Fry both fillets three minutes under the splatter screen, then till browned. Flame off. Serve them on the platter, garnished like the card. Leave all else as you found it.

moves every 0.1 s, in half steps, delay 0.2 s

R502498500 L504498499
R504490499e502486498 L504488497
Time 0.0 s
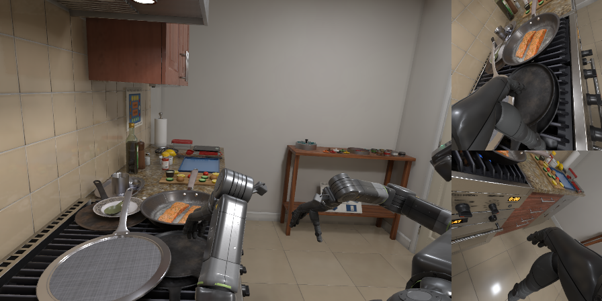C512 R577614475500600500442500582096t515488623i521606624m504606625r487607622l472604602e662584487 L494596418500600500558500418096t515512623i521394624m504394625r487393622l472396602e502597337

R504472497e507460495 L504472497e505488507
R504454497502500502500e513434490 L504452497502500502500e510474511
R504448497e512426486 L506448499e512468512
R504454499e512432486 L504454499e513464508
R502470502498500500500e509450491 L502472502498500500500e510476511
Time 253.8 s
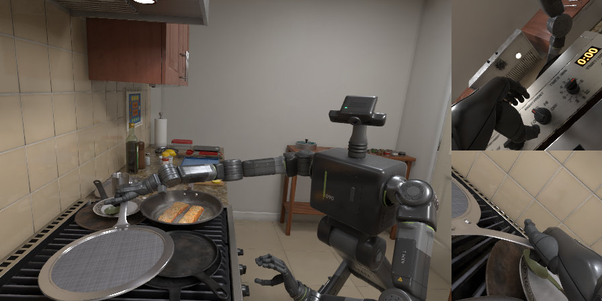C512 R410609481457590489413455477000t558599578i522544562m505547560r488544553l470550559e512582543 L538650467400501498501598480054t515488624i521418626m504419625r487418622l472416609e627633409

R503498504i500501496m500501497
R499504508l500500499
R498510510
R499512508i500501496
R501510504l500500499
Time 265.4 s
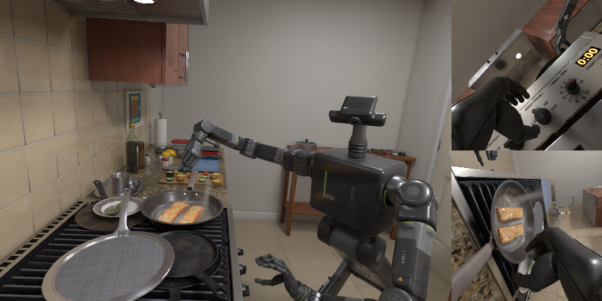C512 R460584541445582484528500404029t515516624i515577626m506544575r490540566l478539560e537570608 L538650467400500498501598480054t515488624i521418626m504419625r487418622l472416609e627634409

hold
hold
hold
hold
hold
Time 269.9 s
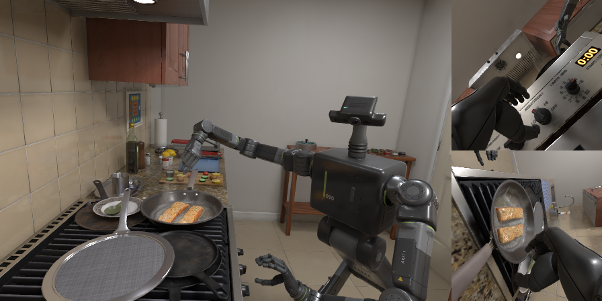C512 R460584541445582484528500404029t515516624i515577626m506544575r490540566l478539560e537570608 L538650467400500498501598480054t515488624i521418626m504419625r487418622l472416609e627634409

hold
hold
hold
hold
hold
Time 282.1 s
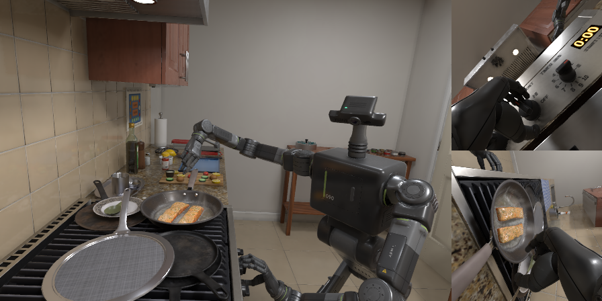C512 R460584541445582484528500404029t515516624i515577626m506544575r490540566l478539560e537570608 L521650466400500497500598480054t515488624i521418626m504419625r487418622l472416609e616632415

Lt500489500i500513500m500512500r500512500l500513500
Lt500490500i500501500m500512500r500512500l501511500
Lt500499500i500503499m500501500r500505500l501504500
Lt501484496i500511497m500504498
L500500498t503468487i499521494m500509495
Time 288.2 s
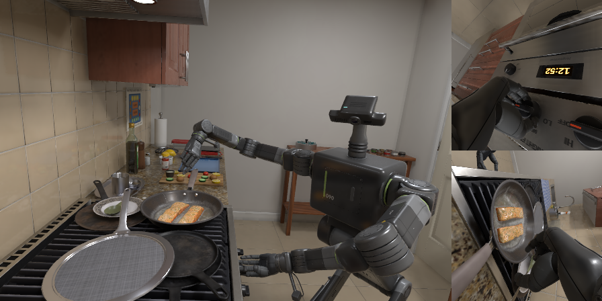C512 R460584541445582484528500404029t515516624i515577626m506544575r490540566l478539560e538570608 L521649466400500499500428430030t519475624i521429626m504431625r487437622l473435609e596581397

Lt496486496i500509498m501505498
Lt500501500i500499500m500499500
Lt500501500i500499500r500498500l500498500
Lt499501500i500499500m500498500r500497500l500497500
Lt499501500i500498500m500497500r500497500l500497500
Lt499505500i500495500m500494500r500494500l500494500
Lt497511500i500491500m500490500r500486500l500487500
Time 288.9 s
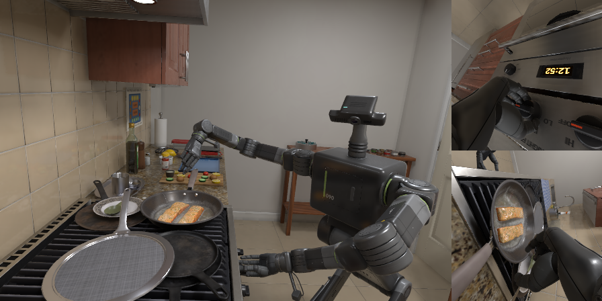C512 R460584541445582484528500404029t515516624i515577626m506544575r490540566l478539560e538570608 L521649466400500499500428431035t519478624i521426626m504430625r487435622l473432609e596580397

Li500491500m500491500r500485500
Lt497506500i500496500l500492500
Lt498501500i500501500l500495500
hold
hold
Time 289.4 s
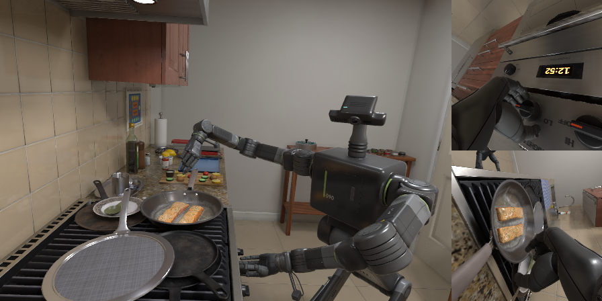C512 R460584541445582484528500404029t515516624i515577626m506544575r490540566l478539560e538570608 L521649466400500499500428431056t516489624i521417626m504418625r487418622l472418609e596580397

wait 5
L506498499
L526502500494496499500e504506497
L550506498492496499500e522526484
L572500497498496500500e543538467
L580486492507500503500e558530457
L562454482519502507500e573510446
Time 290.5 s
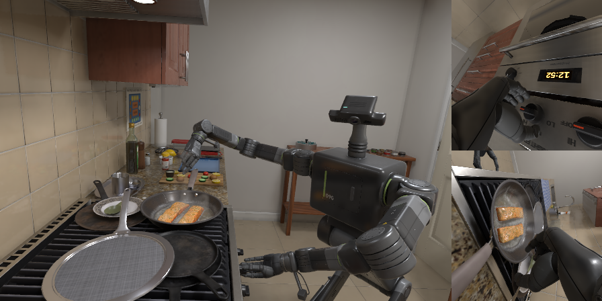C512 R459584541445582484528500404029t515516624i515577626m506544575r490540566l478539560e538570608 L527650466400501497501425434054t515488624i521419626m504418625r487418622l472416609e597582396

L538424470530504509500
L520404460536504513500
L518396459539506514500
L516394459538506512500
L514388457536506511500
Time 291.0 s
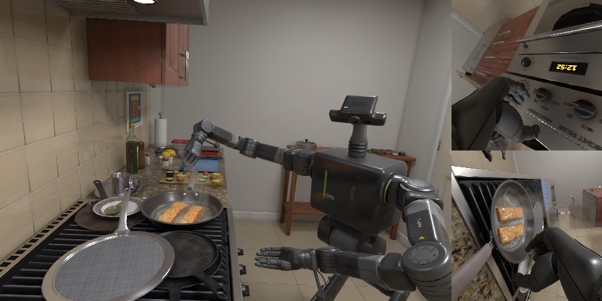C512 R460584541445582484528500404029t515516624i515577626m506544575r490540566l478539560e538570608 L538635460400495499504441419054t515488624i521419626m504418625r487418622l472416609e617585382

L510386458534506509500
L508384458531506507500e582496483
L504384461527506504500e567488488
L502382461523506503500e553482492
L498382464518508501500e538474494
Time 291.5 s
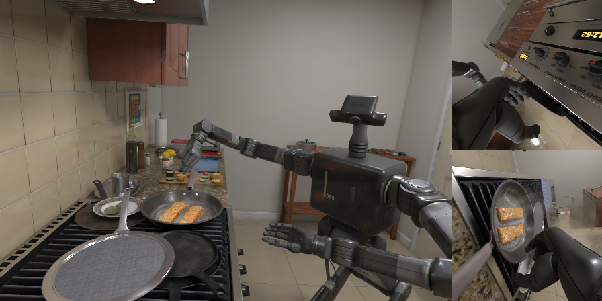C512 R460584541445582484528500404029t515516624i515577626m506544575r490540566l478539560e538570608 L541607450401488501503467406054t515488624i521419626m504418625r487418622l472416609e641584374

L494382464516508498500
L489380465511506494500
L485380468507506491500
L481380469500506490500
L477378471496508486500
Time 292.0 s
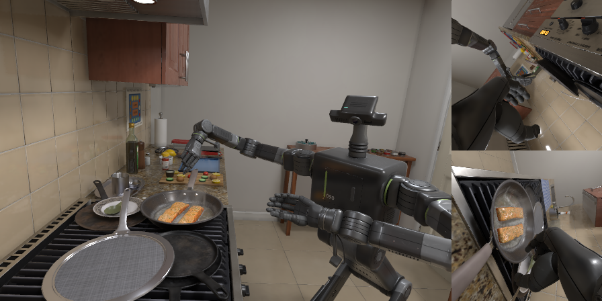C512 R460584541445582484528500404029t515516624i515577626m506544575r490540566l478539560e538570608 L539579441401490505497480402054t515488624i521419626m504418625r487418622l472416609e650575372

L471380472489508483500
L466382475485508480500e467406519
L462382478480510477500
L460386480476510473500
L459390482472510474500
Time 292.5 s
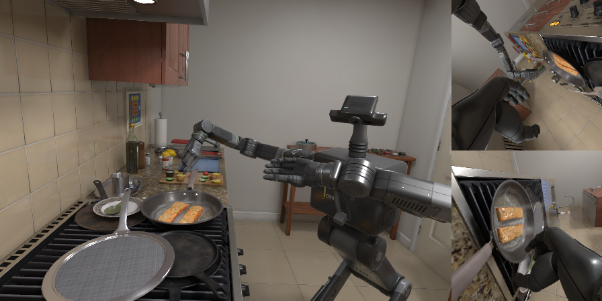C512 R460584541445582484528500404029t515516624i515577626m506544575r490540566l478539560e538570608 L532550435401505512487474404054t515488624i521419626m504418625r487418622l472416609e646552374

L459400486470508474500
L460412488470508474500
L460416490470508474500
L468432491474506478500
L477450496481504485500
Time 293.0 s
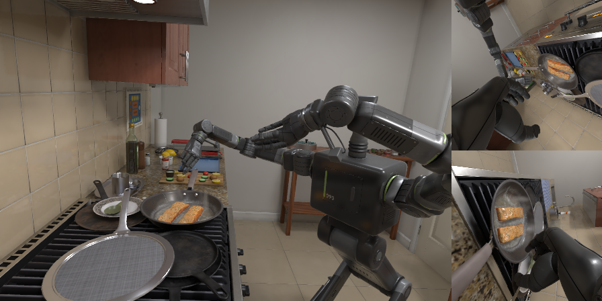C512 R460584541445582484528500404029t515516624i515577626m506544575r490540566l478539560e538570608 L521527432406530517471457415054t515488624i521419626m504418625r487418622l472416609e629530387

L489472496491502491500
hold
hold
hold
hold
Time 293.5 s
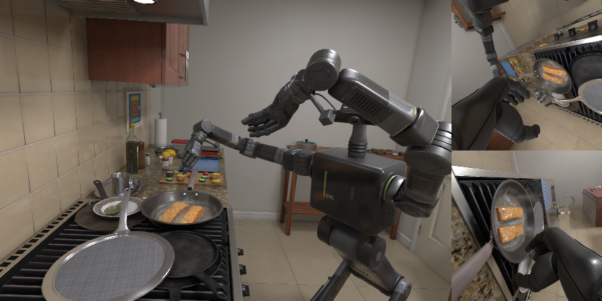C512 R460584541445582484528500404029t515516624i515577626m506544575r490540566l478539560e538570608 L517519432410542516463451421054t515488624i521419626m504418625r487418622l472416609e616521400

hold
hold
hold
L506498499
hold
hold
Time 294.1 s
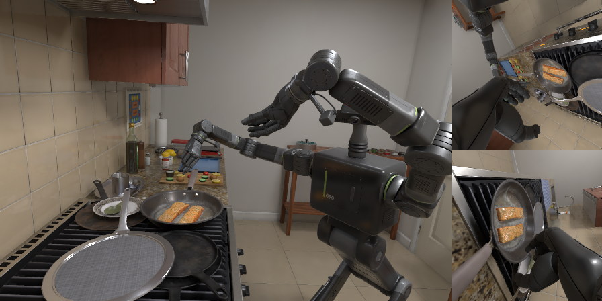C512 R460584541445582484528500404029t515516624i515577626m506544575r490540566l478539560e538570608 L517519431410541515464451421054t515488624i521419626m504418625r487418622l472416609e616521400

hold
hold
B499498500
B496494499
B492489498
L503496508498500500500 B488484498
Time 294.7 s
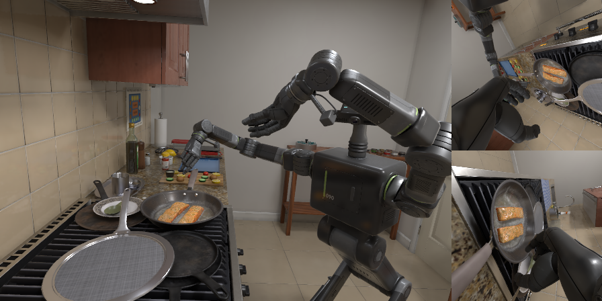C512 R460584541445582484528500404029t515516624i515577626m506544575r490540566l478539560e538570608 L517519431410541516464451421054t515488624i521419626m504418625r487418622l472416609e616521400

B485479497
B482474496
B479470495
B475465495
B472461495
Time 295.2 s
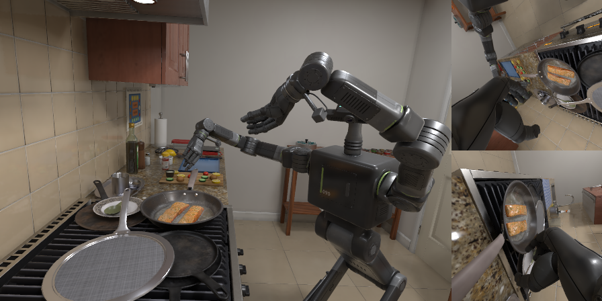C512 R461584556445582484527500404029t515516624i515577626m506544575r490540566l478539560e539570620 L517519446410541516463450422054t515488624i521419626m504418625r487418622l472416609e616520411

B470458494
B467454494
L504498499 B465451493
B463447493
B461445492
